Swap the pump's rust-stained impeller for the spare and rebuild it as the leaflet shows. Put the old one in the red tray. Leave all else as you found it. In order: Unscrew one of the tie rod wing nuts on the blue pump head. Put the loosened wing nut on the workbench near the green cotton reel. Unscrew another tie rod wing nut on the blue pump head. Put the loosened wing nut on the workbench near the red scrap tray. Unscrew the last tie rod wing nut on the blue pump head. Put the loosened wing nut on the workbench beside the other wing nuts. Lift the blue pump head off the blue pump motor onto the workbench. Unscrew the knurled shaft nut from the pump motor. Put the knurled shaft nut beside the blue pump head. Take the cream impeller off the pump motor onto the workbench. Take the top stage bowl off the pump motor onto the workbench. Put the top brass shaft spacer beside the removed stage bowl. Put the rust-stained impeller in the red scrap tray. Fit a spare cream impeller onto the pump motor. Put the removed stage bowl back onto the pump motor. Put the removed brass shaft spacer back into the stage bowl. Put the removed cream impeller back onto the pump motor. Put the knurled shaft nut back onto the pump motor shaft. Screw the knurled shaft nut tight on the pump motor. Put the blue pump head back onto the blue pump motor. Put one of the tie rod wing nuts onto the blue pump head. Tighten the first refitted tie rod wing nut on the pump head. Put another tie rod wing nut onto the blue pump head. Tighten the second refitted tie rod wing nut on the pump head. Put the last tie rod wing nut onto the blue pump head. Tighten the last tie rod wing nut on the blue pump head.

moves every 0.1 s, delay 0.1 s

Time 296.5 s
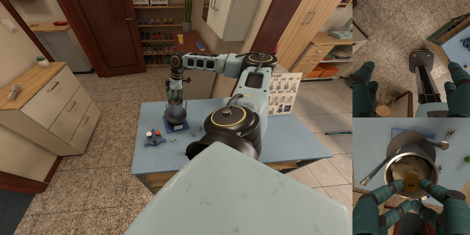C550 R492618386483599497520500402020t518482631i519519631m481506627r481494627e563552343 L391537249500600500555500583112t519566631i519434631m481434631r481566631e418501180 E443550

R503499509500580500500i500476490
R505499509500581500500
R507499507500582500500
R509499506501582500500
R510499504501582500500
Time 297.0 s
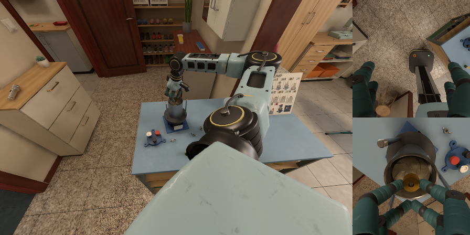C550 R494618390489599513423500436020t518482631i519519631m481506627r481494627e564551342 L391537249500600500555500583112t519566631i519434631m481434631r481566631e418501180 E443550

R511499502501582500500
R511499499501581500500
R511499497500581500500
R511499494500581500500
R510499492500582500500
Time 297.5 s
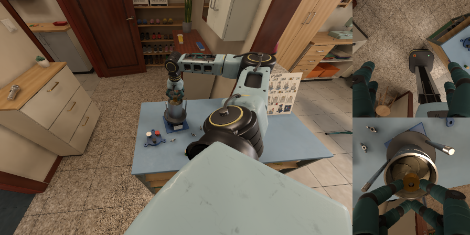C550 R497618391504599516404500529020t518482631i519519631m481506627r481494627e561553343 L391537249500600500555500583112t519566631i519434631m481434631r481566631e418501180 E443550

R508499490500582499500
R506499489500582499500i499475490
R503499488500581499500i499475490
R501499487500581499500i499475490
R499499487500581499500i499476490
